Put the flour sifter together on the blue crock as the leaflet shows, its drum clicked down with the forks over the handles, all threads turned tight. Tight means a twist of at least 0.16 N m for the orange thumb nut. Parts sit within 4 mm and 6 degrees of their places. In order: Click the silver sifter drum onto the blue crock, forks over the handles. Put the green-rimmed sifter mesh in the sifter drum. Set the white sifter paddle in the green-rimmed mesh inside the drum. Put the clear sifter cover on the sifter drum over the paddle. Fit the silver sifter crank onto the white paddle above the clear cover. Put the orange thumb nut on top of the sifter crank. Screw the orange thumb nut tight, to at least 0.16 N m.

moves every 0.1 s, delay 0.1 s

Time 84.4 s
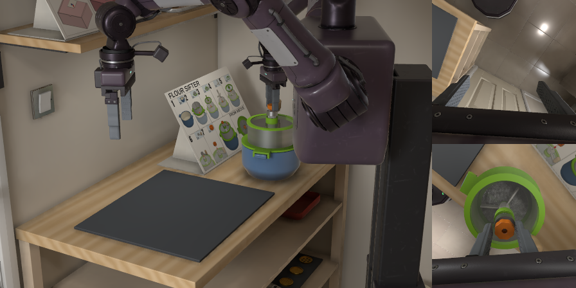C521 R547675804500600500461500592032e575564743 L452619591500600500492500400110e511539541

R502499498500548501500
R502499498501553500500
R502499498500555500495
R502498498500555500500e510516504
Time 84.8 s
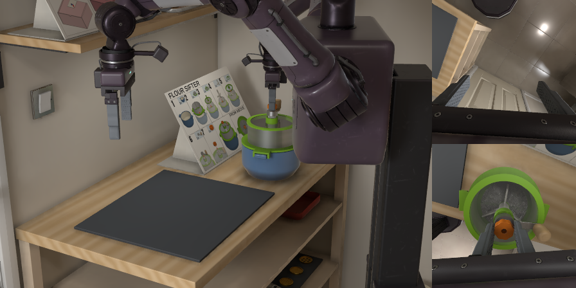C521 R547675804500600500531500595031e579568744 L452618591500600500492500400110e511539541

R502498497500555500500
R502498497500555500500
R502498497500555500500
R502498497500555500500
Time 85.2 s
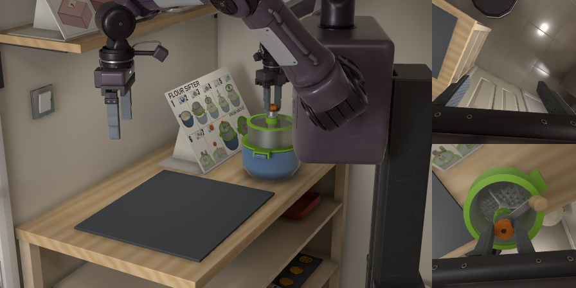C521 R547676804500600500591500541031e584573745 L452618592500600500492500400110e511539541

R502498497500555500500
R502498497500555500500
R502498497500555500500
R502498497500554500510
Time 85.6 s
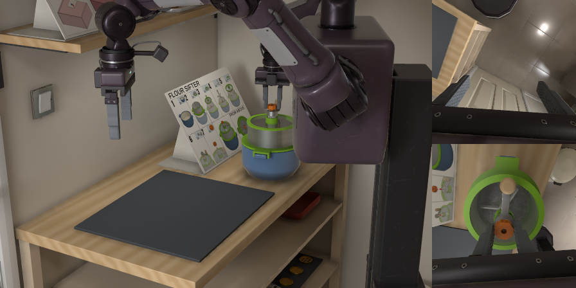C521 R547676804500600500595500470031e586576745 L452619591500600500492500400110e511539541

R502498497500551500506
R502498497500545500500e500513503
R501498497499528500500
hold
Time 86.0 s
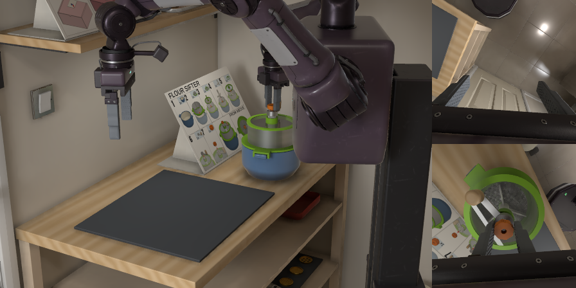C521 R547676804500600500548500412039e588580745 L452619591500600500492500400110e511539541

R501499500500501500500
hold
hold
hold
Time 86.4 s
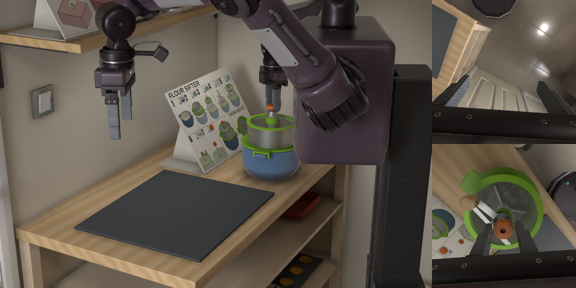C521 R547675804500600500540500408037e587581746 L452618591500600500492500400110e511539541

R501499498
hold
hold
R501499499500480500500
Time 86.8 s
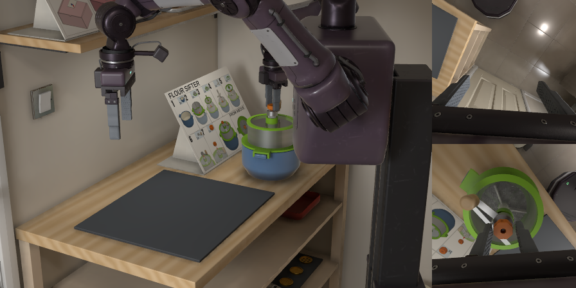C521 R547675804500600500540500409037e587581746 L452618591500600500492500400110e511539541

R501499499500460500500
R501499498500450500500
R501499498500447501500
R502499499500446500500
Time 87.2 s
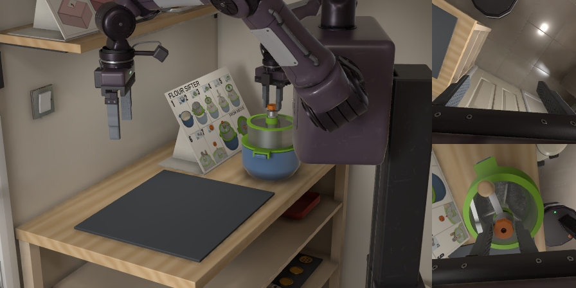C521 R547676804500600500590500456037e586577745 L452619591500600500492500400110e511539541

R501498499500445500500
R501499498500445501500
R501499499500445501500e495493499
R501499499501446500500
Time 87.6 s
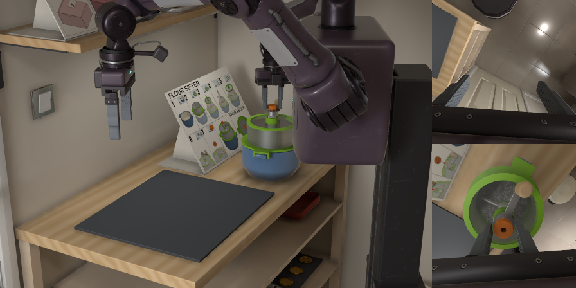C521 R547675804500600499596500527037e583574745 L452619591500600500492500400110e511539541

R501499498500445500500
R501499498500445500500
R501499499500446501500
R501499499500445501500
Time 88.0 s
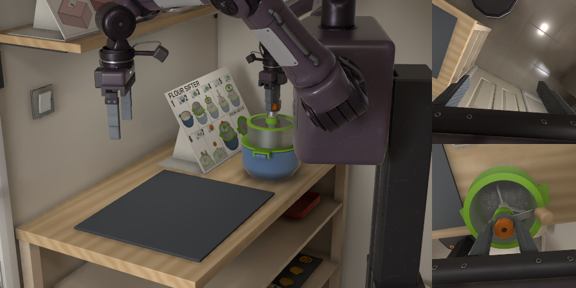C521 R547675804500600500535500594037e579568744 L452618591500600500492500400110e511539541

R501498499500446500490
R501498499500449500500e489493499
R501499498500458500500
R502499499500492500500
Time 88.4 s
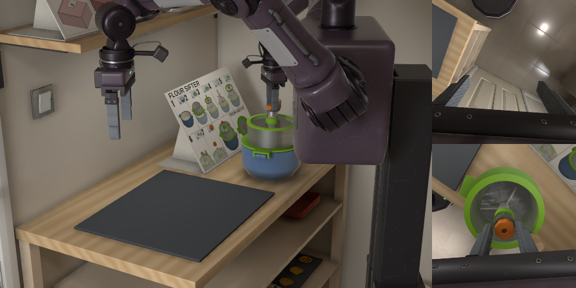C521 R547675804500600500462500593035e575564743 L452618591500600500492500400110e511539541

R502499499500529500500
R502499498500548500500
R502499498500554500500
R502499498500555500495
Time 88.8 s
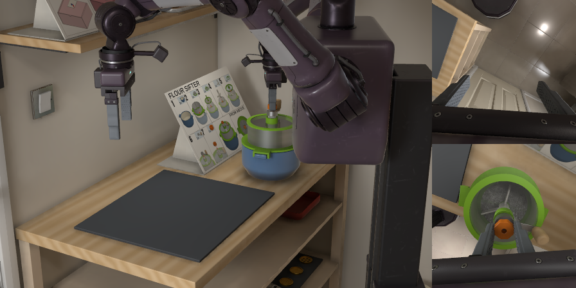C521 R547675804500600500521500598031e578567744 L452619591500600500492500400110e511539541

R502499498500555500500
R502499497500555500500e509515503
R502499497500555500500
R502499497500555500500
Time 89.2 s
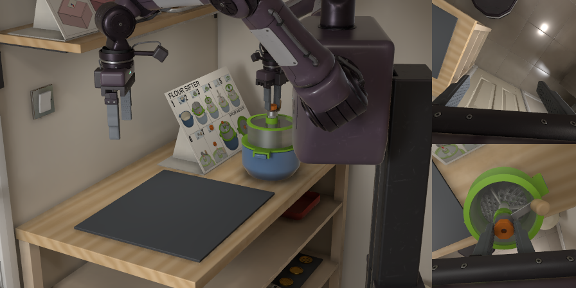C521 R547675804500600500581500559031e582571744 L452619591500600500492500400110e511539541

R502499497500555500500
R502499497500555500500
R502499497500554500500
R502499497500555499500
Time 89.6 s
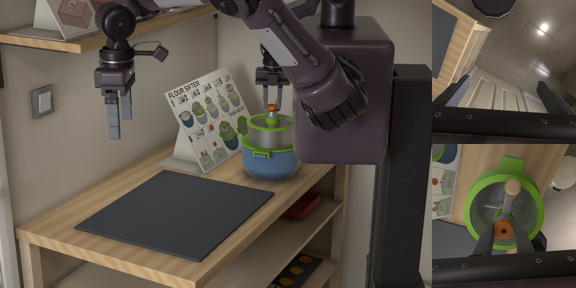C521 R547675804500600500595500470031e586576745 L452618591500600500492500400110e511539541

R502498497500554500510
R502498497500551500506e501513503
R501498497499542500500
R501498498500508500500
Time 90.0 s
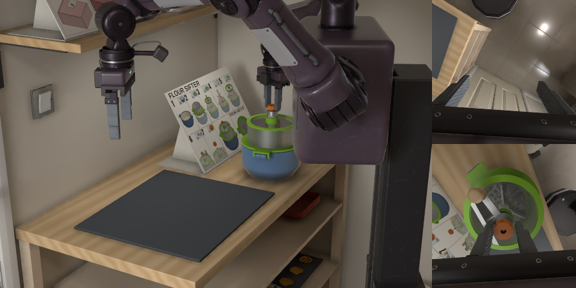C521 R547675804500600500549500413041e587580745 L452618591500600500492500400110e511539541

R502500499500472500500
R501500499500452500500
R500499499500446500500
R500499499500445500500
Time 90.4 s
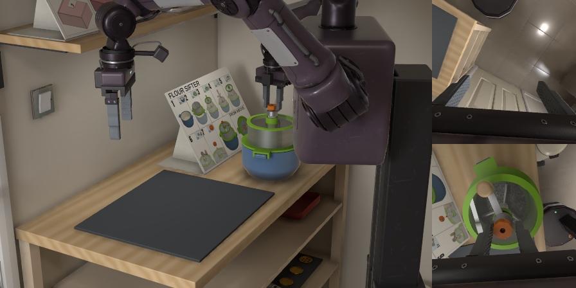C521 R547675804500600500585500447037e586578745 L452618591500600500492500400110e511539541

R501499499500445500500
R502498498500446501500e495494500
R501498498500445501500
R501499499500445500500
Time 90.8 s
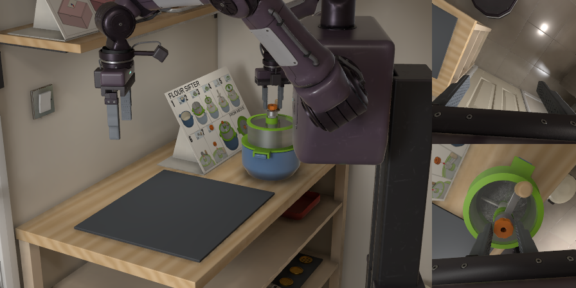C521 R547675804500600500593500537037e584573745 L452618591500600500492500400110e511539541

R501500499500445500500
R500499499500445501500
R501498499500446501500
R502498498500446500500
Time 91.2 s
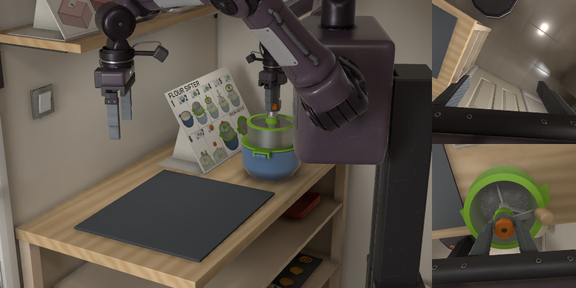C521 R547675804500600500545500589037e580570744 L452619591500600500492500400110e510539541

R502499498500446500490e490493499
R501499499500448501500
R501499499500455501500
R501499499500473500500
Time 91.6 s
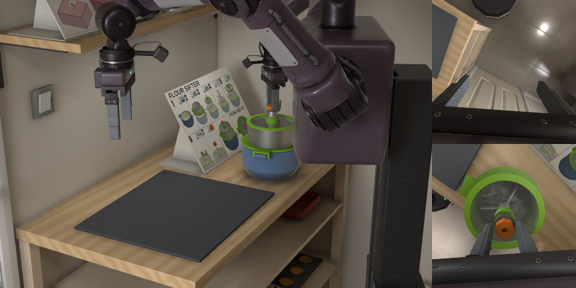C521 R547675804500600500461500592031e575564743 L452618591500600500492500400110e511539541

hold
hold
R501499497500500500495
hold
hold
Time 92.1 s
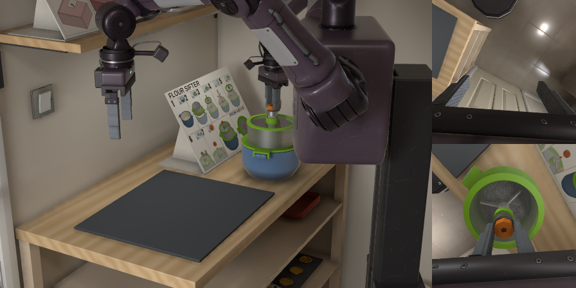C521 R547675804500600500453500588031e575563743 L452618591500600500492500400110e511539541

R501499497500520500500
R501499497500540500500
R501499498500550500500
R501499498500554500500
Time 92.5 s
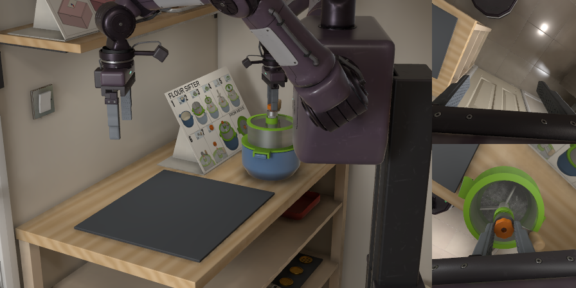C521 R547675804500600500489500599031e577565743 L452618591500600500492500400110e511539541

R501499498500556500500
R501499498500555500500e510516503
R501499498501555500500
R501499498501555500500
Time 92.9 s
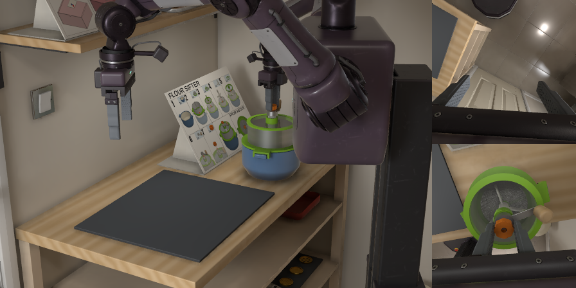C521 R547675804500600500567500575031e581570744 L452619591500600500492500400110e511539541

R501499498500555500500
R501498498500555500500
R501498498500555500500
R502498498500555500500
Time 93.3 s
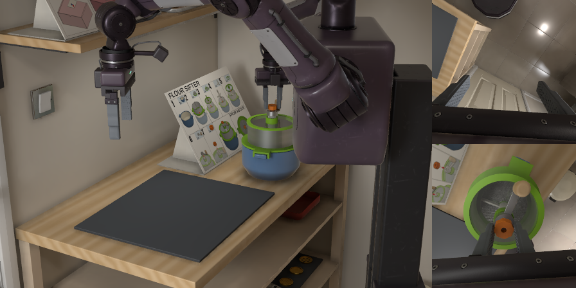C521 R547675804500600500600500500031e584575745 L452618591500600500492500400110e511539541

R502498498500555500500
R502498498500554500510
R502498498500551500506
R502498498500542500500
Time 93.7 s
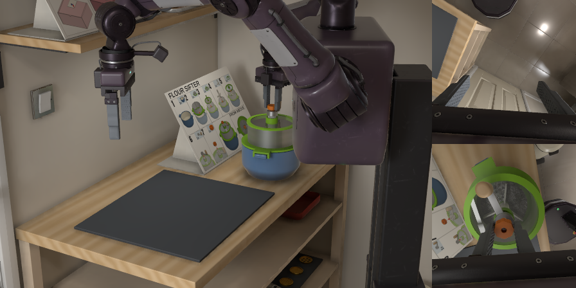C521 R547676804500600500562500421032e587579745 L452619591500600500492500400110e511539541

R502498498500508500500e499507502
R501499498500472500500
R500500499500452500500
R500500499500446500500
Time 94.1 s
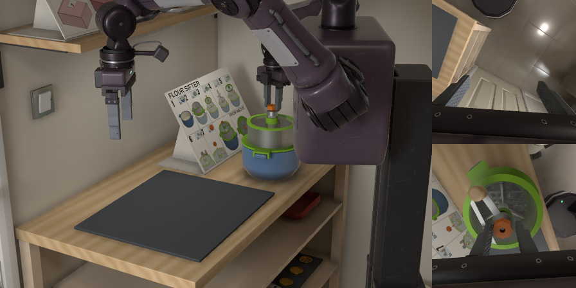C521 R547675804500600500579500438037e587579745 L453618591500600500492500400110e511539541

R500499499500445500500
R501499499500445500500
R502498499500445500500
R502498498500445501500
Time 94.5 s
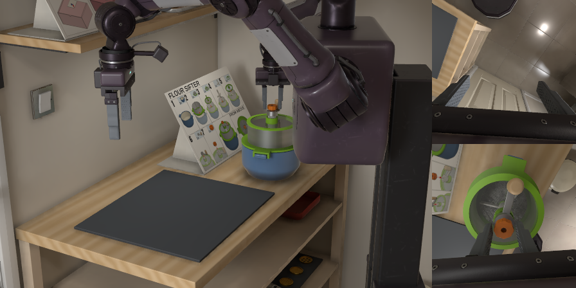C521 R547676804500600499600500507037e584576745 L452619591500600500492500400110e511539541

R501499498500446501500e494492499
R500499499500445500500
R501499499500445500500
R502499499500446500500
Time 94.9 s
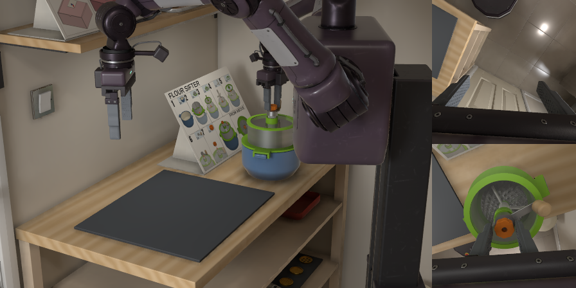C521 R547675804501600500562500578037e581571745 L452618591500600500492500400110e511539541

R501499499500445501500e492493499
R501499498500446501485
R502499499500449500500
R501499499500455500500
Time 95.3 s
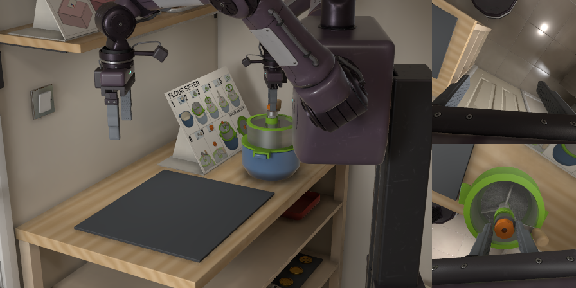C521 R547675804500600500485500599037e578567744 L452619591500600500492500400110e511539541

R501499498500473501500
R501498498500491501500
R502498498500499500500
hold
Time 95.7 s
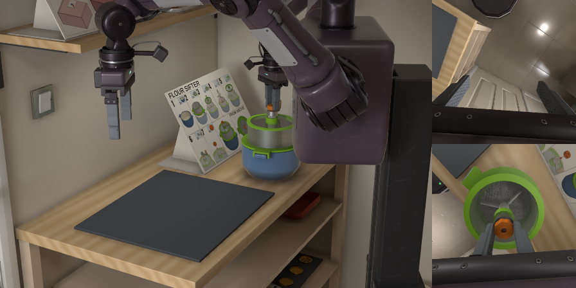C521 R547676804500600500453500588030e575564743 L452619592500600500492500400110e511539541

hold
R502498498500500500490
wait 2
R502498498500516500500
R502498498500533500500
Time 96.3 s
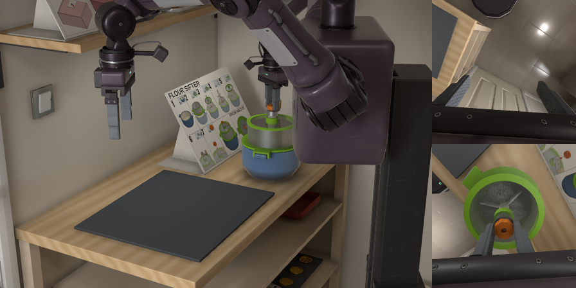C521 R547676804500600500453500588030e575564743 L452618591500600500492500400110e511539541

R502498498501544500500
R502498498501551500500
R502498498500555500500
R501498498500555500500
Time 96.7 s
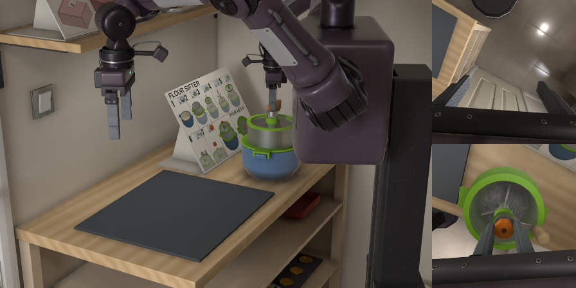C521 R547676804500600500513500599030e579567744 L452619591500600500492500400110e511539541

R502498498500555500500e508516504
R501498498500555500500
R501498498500554500500
R502498498500554500500
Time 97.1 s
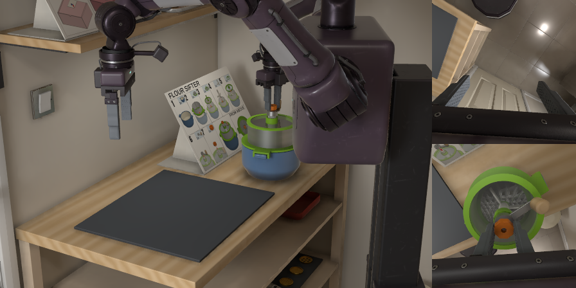C521 R547676804500600500583500556030e583573745 L452618591500600500492500400110e511539541

R502498498500555500500
R502498498500554500500
R502498498500548500500
R502498498500540500500
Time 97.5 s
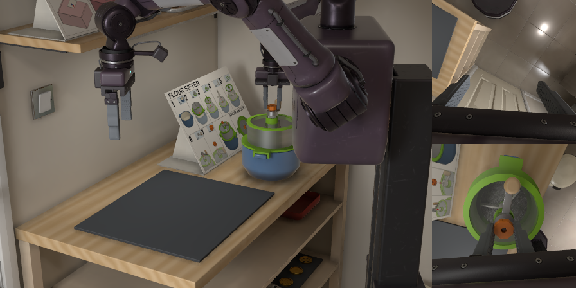C521 R547676804500600500596500471031e586577745 L452619591500600500492500400110e511539541

R502498499500524500500
hold
hold
R502498498500500499515
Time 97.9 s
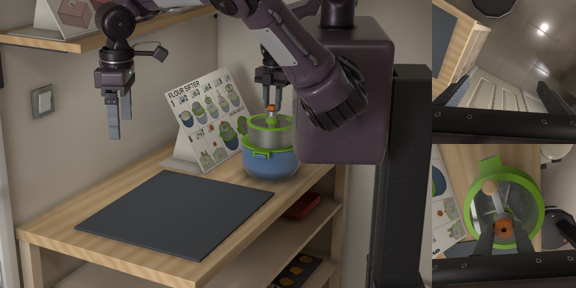C521 R547676804500600500584500445031e586578745 L452619591500600500492500400110e511539541

hold
hold
hold
hold
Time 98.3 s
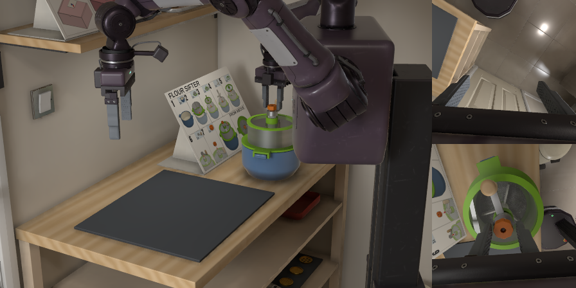C521 R547675804500600500583500445046e586578745 L452618591500600500492500400110e511539541

hold
R500498499
R500490498
R499482495501500501500e507498497
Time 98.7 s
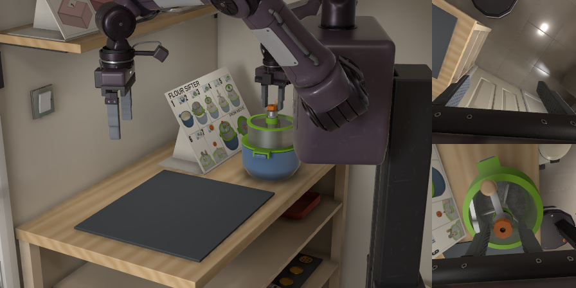C521 R547675804501600500583499445046e586578745 L452619591500600500492500400110e510539541

R493484481504500502500
R485490468508500503500
R481495460509500503500
R479498458509500503500
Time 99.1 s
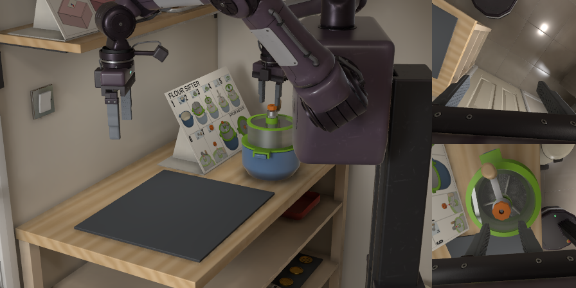C521 R543670797498600506583505445046e594575741 L452618592500600500492500400110e511539541

R478499460509500503500
R479499463508500503500
R484499471506500503500
R491499480504500502500
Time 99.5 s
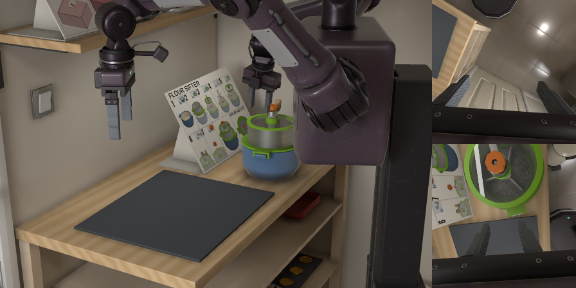C521 R532669778493598520583517447046e601573737 L452619591500600500492500400110e510539542

R497499489
hold
hold
hold
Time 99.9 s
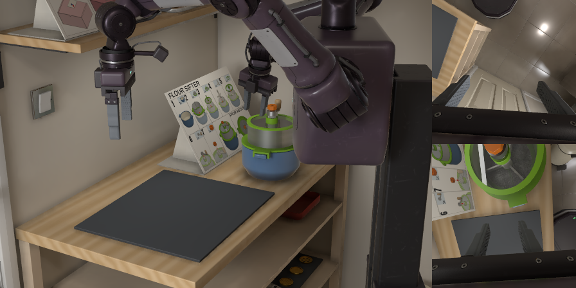C521 R531669774492597523583519447046e601573737 L452618591500600500492500400110e511539541

hold
hold
R501499498
hold
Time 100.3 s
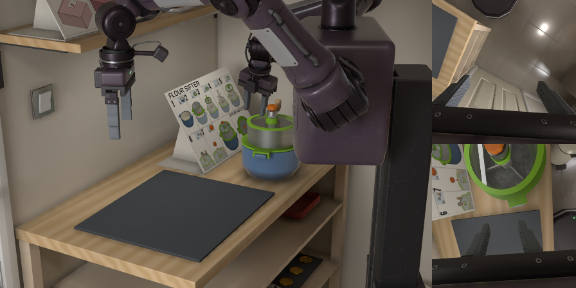C521 R530669774492597523583519447046e601573737 L452618591500600500492500400110e511539541

hold
hold
hold
hold
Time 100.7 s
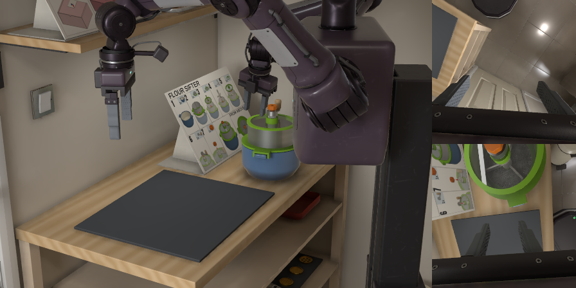C521 R530669774492597523583519447046e601573737 L452618591500600500492500400110e511539541

hold
hold
R501499499
done
